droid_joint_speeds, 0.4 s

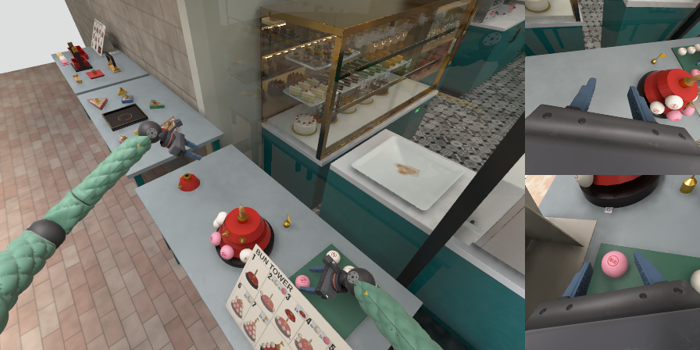R joints 75 51 -102 96 -52 41 -76, 759 -161 62, -3 74 -67, 100 5 0, 72. L joints 40 49 -19 89 -98 70 -32, 915 460 289, 54 -54 -64, -71 -71 0, 56. Torso joints 736. Base. Camera 313 -254 998, 61 39 -69, 53 -85 -1

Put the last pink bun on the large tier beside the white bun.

[-0.05, -0.04, 0.00, -0.04, -0.01, -0.03, -0.02, 0.34, 0.00, 0.00, 0.00, 0.00, 0.00, 0.00, 0.00, 0.49, 0.000, 0.000, 0.000, 0.000]
